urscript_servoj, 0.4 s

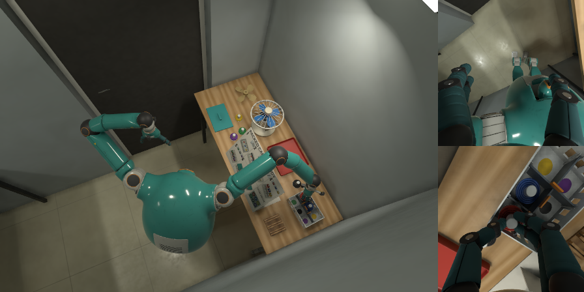R joints 144 69 126 92 40 39 -84, 205 -707 75, -7 -13 -99, -97 26 3, 9, tips 0 -15 145, 12 12 146, -12 12 147. L joints 135 81 -63 127 -42 104 -5, 277 180 348, -1 0 -100, 0 -100 0, 126, tips 0 75 145, 12 -74 147, -12 -74 147. Torso joints 435. Base. Camera -266 -241 1681, 40 6 -92, 17 -99 1
servoj([2.5183, 1.1963, 2.1957, 1.6093, 0.6904, 0.6728, -1.4592]) # right
rq_move(236) # right
set_thumb([0.000, -0.015, 0.145]) # right
set_index([0.012, 0.012, 0.146]) # right
set_middle([-0.012, 0.012, 0.147]) # right
servoj([2.3621, 1.4194, -1.0979, 2.2101, -0.7411, 1.8067, -0.0934]) # left
rq_move(0) # left
set_thumb([0.000, 0.075, 0.145]) # left
set_index([0.012, -0.074, 0.147]) # left
set_middle([-0.012, -0.074, 0.147]) # left
set_torso([0.435])
set_base([0.000, 0.000, 0.0000])

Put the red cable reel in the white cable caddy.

servoj([2.4650, 1.2367, 2.2723, 1.5982, 0.6931, 0.6182, -1.4596]) # right
rq_move(255) # right
set_thumb([0.000, -0.001, 0.139]) # right
set_index([0.012, 0.001, 0.141]) # right
set_middle([-0.012, 0.000, 0.142]) # right
